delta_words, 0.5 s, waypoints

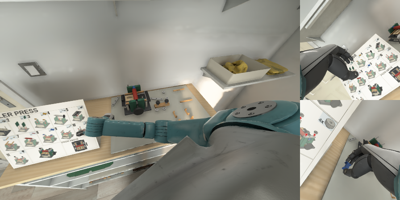R -234 549 295, 0 100 1, -7 -1 100, 22, tips 15 29 124, 24 66 125, 7 67 125. L -485 319 87, -9 88 47, 17 47 -86, 40, tips 15 -19 124, 24 -75 125, 6 -74 125. Base. Head -36 47. Camera 1503, 0 73 68, 100 0 0

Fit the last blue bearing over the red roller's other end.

R right 13 up 119 away 61 ccw 3 close 15t502517495i499490497m499493497 L right 0 close 1t500500500i500501500m500500500 B500500500
